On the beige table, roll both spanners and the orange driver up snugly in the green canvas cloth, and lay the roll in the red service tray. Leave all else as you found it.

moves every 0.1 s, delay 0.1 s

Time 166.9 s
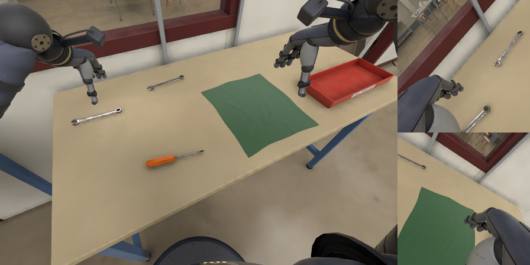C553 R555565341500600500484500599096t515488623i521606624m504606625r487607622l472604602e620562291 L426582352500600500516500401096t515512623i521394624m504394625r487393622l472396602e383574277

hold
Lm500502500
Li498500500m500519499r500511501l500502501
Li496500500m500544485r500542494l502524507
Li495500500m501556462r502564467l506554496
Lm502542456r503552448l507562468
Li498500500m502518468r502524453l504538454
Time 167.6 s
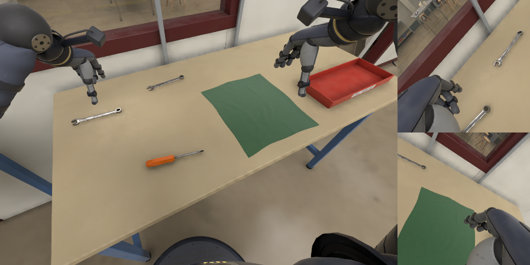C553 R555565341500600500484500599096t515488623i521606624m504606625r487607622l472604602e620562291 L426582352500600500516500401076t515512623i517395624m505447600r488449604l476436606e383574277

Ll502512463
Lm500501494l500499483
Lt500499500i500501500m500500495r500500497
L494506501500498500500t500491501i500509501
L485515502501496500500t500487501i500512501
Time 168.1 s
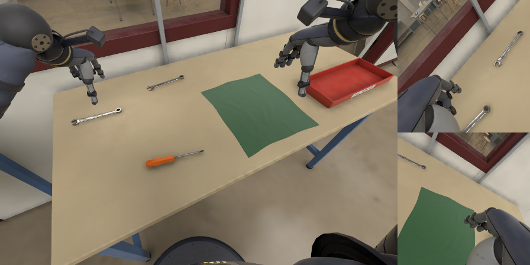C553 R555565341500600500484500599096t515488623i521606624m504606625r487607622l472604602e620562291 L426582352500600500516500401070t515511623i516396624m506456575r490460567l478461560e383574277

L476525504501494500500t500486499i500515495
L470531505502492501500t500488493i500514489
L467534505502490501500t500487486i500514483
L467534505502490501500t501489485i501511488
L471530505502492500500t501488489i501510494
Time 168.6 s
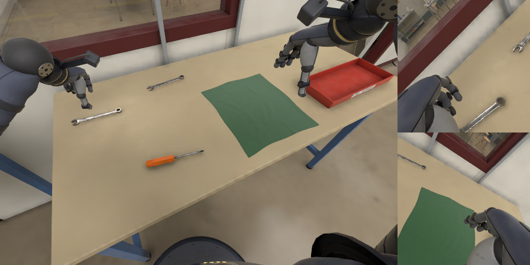C553 R555565341500600500484500599096t515488623i521606624m504606625r487607622l472604602e620562291 L412597355499600502530503405036t516489615i516421611m506456574r490460566l478461560e379580269

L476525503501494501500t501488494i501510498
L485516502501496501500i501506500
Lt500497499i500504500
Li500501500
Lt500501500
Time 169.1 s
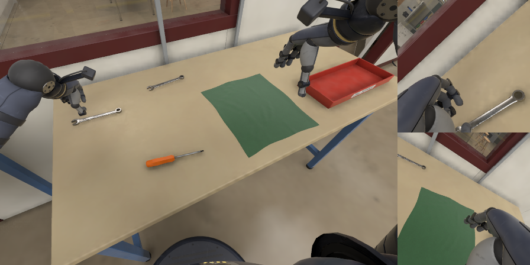C553 R555565341500600500484500599096t515488623i521606624m504606625r487607622l472604602e620562291 L403606356498600504537504407018t517476606i517431608m506456574r490460566l478461560e377583263

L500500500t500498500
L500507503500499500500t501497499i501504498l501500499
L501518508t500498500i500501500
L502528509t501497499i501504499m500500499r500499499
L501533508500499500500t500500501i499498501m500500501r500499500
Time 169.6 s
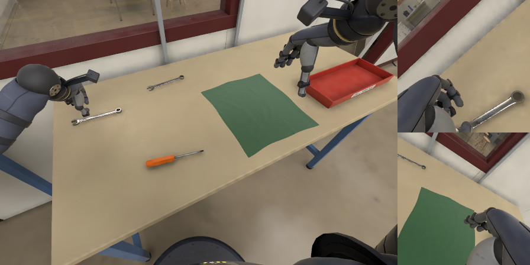C553 R555565341500600500484500599096t515488623i521606624m504606625r487607622l472604602e620562291 L403611358498600504538504408015t517475606i517433607m506456574r490460566l479461559e378585264

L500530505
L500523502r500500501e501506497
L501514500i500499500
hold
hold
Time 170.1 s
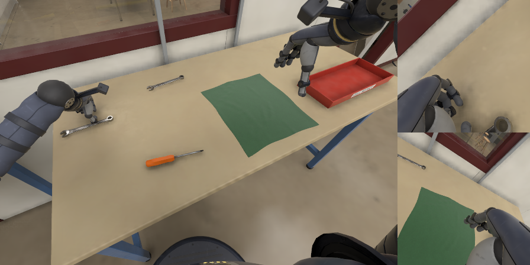C553 R554565341500600500484500599096t515488623i521606624m504606625r487607622l472604602e620562291 L403621360498600504539505408015t516474606i517432608m506456575r490460566l479461559e379589264

L499505500
L499494500
L499480499t501500500
L499466493501499500500
L497462484501497500500
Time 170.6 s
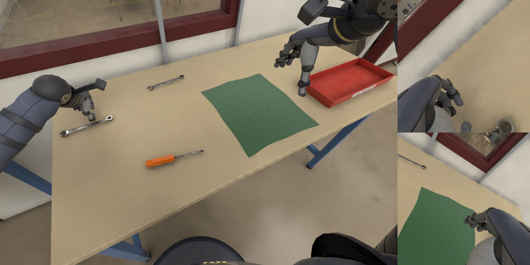C553 R555565341500600500484500599096t515488623i521606624m504606625r487607622l472604602e620562290 L404616359498600504539504408016t517474607i517432608m506456575r490460566l479461559e379587264

L494473473500495500500
L492486466500494500500
L492495469500494500500
L494497477499495500500
L498499488
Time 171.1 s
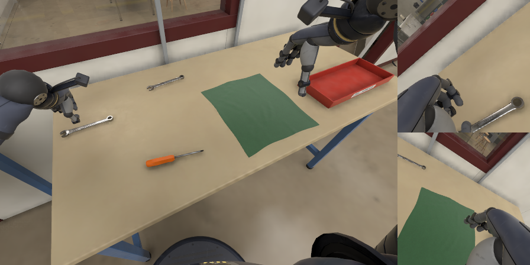C553 R555565341500600500484500599096t515488623i521606624m504606625r487607622l472604602e620562291 L400606346498600505548505412015t517474606i517432608m506456575r490460566l479461559e373583256

L500500496
hold
hold
L499511505
L499523510500501500500e502505500
L499532510
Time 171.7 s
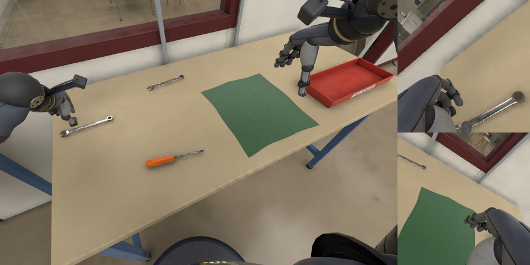C553 R555565341500600500484500599096t515488623i521606624m504606625r487607622l472604602e620562291 L400607344498600504549504413015t517474606i517432608m506456575r490460566l479461559e372583255

L499533507
L500528503
L500519501
L500510500
hold
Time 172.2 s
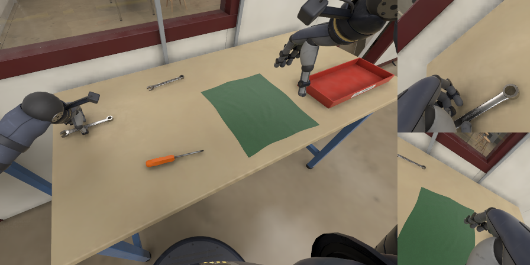C553 R555565341500600500484500599096t515488623i521606624m504606625r487607622l472604602e620562291 L399622348498600503548504412015t517474606i517432608m506456575r490460566l479461559e374588254

L500503500500501500500t500501501
hold
L499503500500500500500
Lt500501502
hold
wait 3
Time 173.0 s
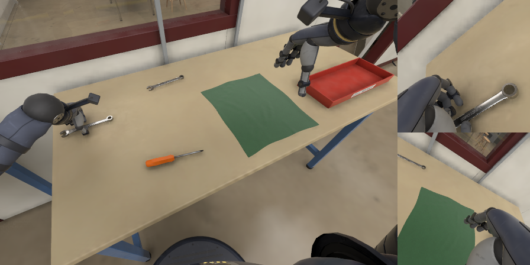C553 R555565341500600500484500599096t515488623i521606624m504606625r487607622l472604602e620562291 L399622348498600504547505412015t517474606i517432608m506456575r490460566l479461559e374588254

Lt500501502
L500503499
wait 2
L499503500
Lt500502501
hold
Lt500502501
Lt500497501i500504500
L500503499t500495500i500505500
hold
Li501505500
Li501505500
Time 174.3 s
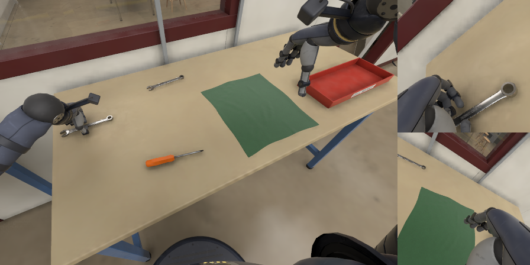C553 R555565341500600500484500599096t515488623i521606624m504606625r487607622l472604602e620562291 L399622348498600504547505412010t517471606i518436608m506456575r490460566l479461559e374588254

Li501505500
Lt500498501i500505500
Lt500497500i500505500
Lt500501500i500505500
Lt501500500i500501500
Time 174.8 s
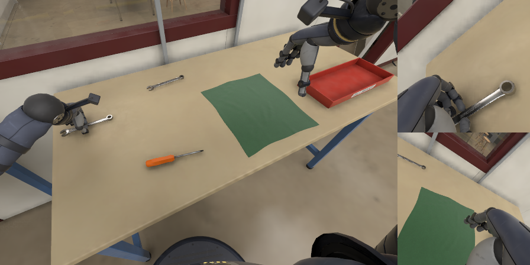C553 R555565341500600500484500599096t515488623i521606624m504606625r487607622l472604602e620562291 L399622348498600504547505412004t517468606i518443608m506456575r490460566l479461559e374588254

Lt501497499i501502498m500500498r500500499l500500499
Lt501495499m500500497r500500497l500500497
Li500503498m500500497
Lm500500497r500500497
Lm500500497r500500497l501499498
hold
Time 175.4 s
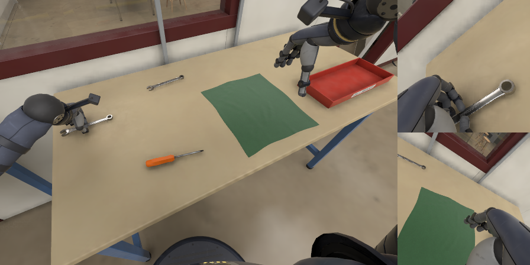C553 R555565341500600500484500599096t515488623i521606624m504606625r487607622l472604602e620562291 L399622348498600504547505412002t518466606i518443607m506456571r490460563l479461557e374588253

Lm500500497r500500497l500499498
L500500500
L500497500m500500497r500499498l500499498
L499494500
L499490500
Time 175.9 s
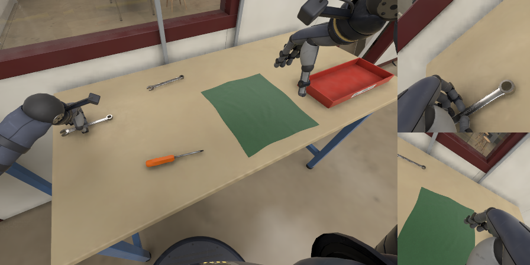C553 R555565341500600500484500599096t515488623i521606624m504606625r487607622l472604602e620562291 L400622348498600504547505412002t518466606i518443608m506456567r490460559l478459554e374588253

L500487500i501505498m500500499r500499499
L500491500t499496498i501506498m500499498r500499498l500500499
L500496500
hold
Lm500500499r499499499l500499499
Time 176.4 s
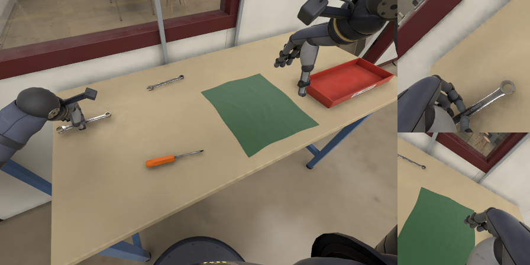C553 R555565341500600500484500599096t515488623i521606624m504606625r487607622l472604602e620562291 L399618348498600504548504412002t517466607i519444608m506455564r490458557l478459552e374586254

hold
R500496500e500496500 L500496500e500495500
R500489500e500489500 L500489500e500488500
R500481499e500481500 L500481500e500481500
R500476499e500477501 L500475499e500478500
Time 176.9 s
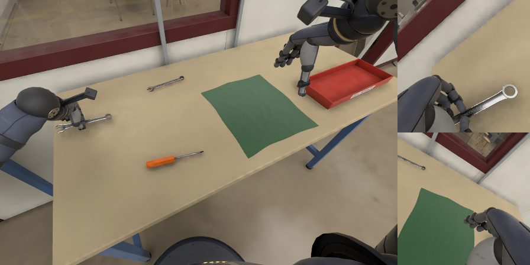C553 R555565341500600500484500599096t515488623i521606624m504606625r487607622l472604602e620562291 L399618348498600504548504412002t517466607i519444608m506455563r489457557l478458551e374586254

R500471499e498476503 L500471499e500476501
R500473500e499476502 L500473500e500476501
R500476500e500477500 L500476500e500477501
R501480500e501479499 L501479500e500478500
R501479500e500479499 L501479500e500478500
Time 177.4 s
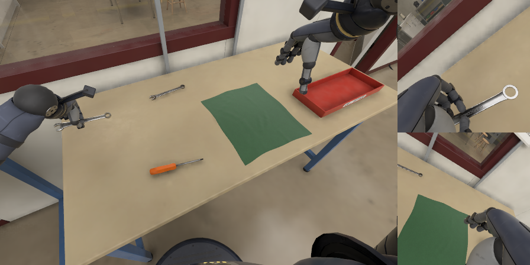C553 R554563341500600500484500599096t515488623i521606624m504606625r487607622l472604602e620561292 L399616348498600504548505412002t517466607i519444608m506455563r489457557l478458551e373586254

R500477500e500477500 L500478500e500478500
R500478500e500478500 L500478500e500478500
R500483499e502480497 L500483499e500479499
R500491499e502486496 L500490499e500486498
hold
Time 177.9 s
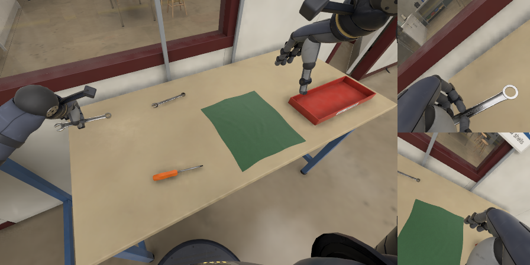C553 R555564341500600500484500599096t515488623i521606624m504606625r487607622l472604602e620562291 L400617348498600504548505412002t517466607i519445608m506455563r489457557l478458551e374586254

hold
hold
hold
Lt501495496i501503499m500500499r500499499
R500499500 L500499500 B500500497
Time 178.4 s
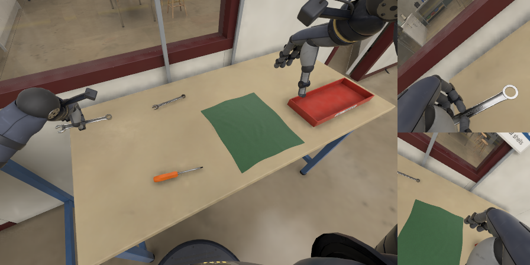C553 R555566340500600500484500599096t515488623i521606624m504606625r487607622l472604602e620562290 L399618347498600504548504412002t517466607i519445608m506455563r489457557l478458551e374586254

B499500489
B498500478
R502500499 L502499500 B496500466
B495500454
L502498500 B494500444
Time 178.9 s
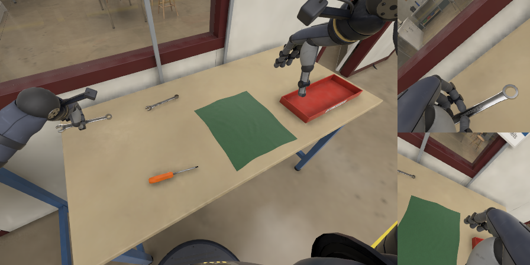C553 R555565341500600500484500599096t515488623i521606624m504606625r487607622l472604602e621562290 L400618348498600504548504412002t517466607i519444608m506455563r490457556l478458551e374586254

R501499499 B494500436
B493500430
L501500500 B492501425
R501500499 B492501422
B492501420
